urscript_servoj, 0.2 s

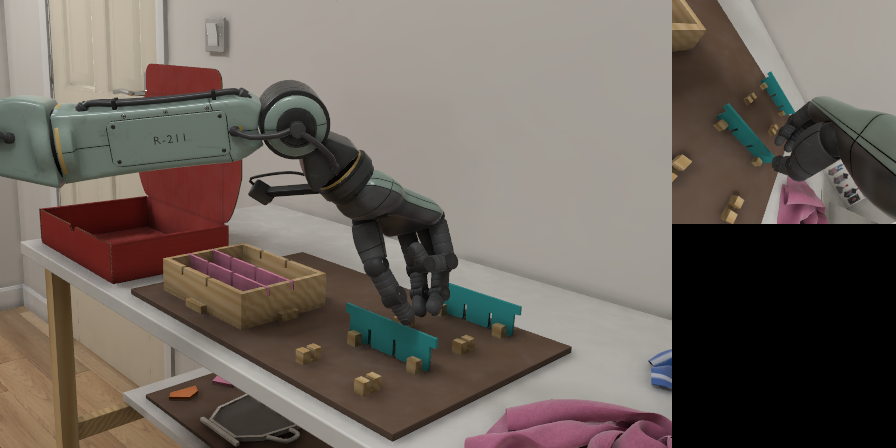R joints 53 -7 104 8 -53 -45, 384 -373 87, -8 -39 -92, 95 -30 4, 17, tips 19 38 148, 30 74 150, 8 74 150, -14 48 80. Torso joints 791. Camera -360 -644 375, 87 44 -24, 46 -89 3
servoj([0.9215, -0.1218, 1.8143, 0.1359, -0.9209, -0.7876])
rq_move(217)
set_thumb([0.019, 0.038, 0.148])
set_index([0.030, 0.074, 0.150])
set_middle([0.008, 0.074, 0.150])
set_ring([-0.014, 0.048, 0.080])
set_torso([0.791])

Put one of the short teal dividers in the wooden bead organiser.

servoj([0.9212, -0.1232, 1.8077, 0.1265, -0.9018, -0.7873])
set_thumb([0.020, 0.038, 0.148])
